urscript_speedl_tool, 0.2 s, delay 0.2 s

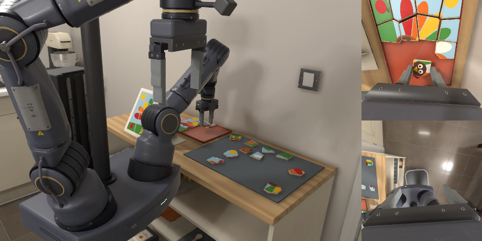R -1 133 529, 0 100 0, -55 0 -84, 110. L 140 533 1409, 0 100 -1, 83 1 56, 48. Base. Camera 587, 1 35 94, 100 -2 0

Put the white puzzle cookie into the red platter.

speedl(in_tool([-0.001, 0.002, 0.000, 0.00, 0.00, 0.00]), a=5) # right
rq_move(0) # right
speedl(in_tool([0.050, 0.009, 0.020, 0.00, 0.00, 0.00]), a=5) # left
rq_move(156) # left
set_base([0.000, 0.000, 0.00])
